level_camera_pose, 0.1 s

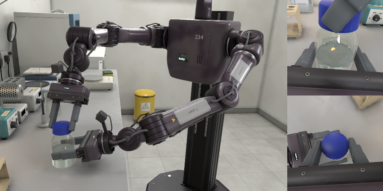R -225 313 682, -11 83 -54, -98 0 19, 51. L -232 388 681, -98 20 2, 2 1 100, 68. Camera 436, 1 30 95, 100 -3 0
R444578421489583446402500519051 L442597420402520502502501600068

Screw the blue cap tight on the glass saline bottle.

R444579421474584453412500548042 L442597420402521502502500600058
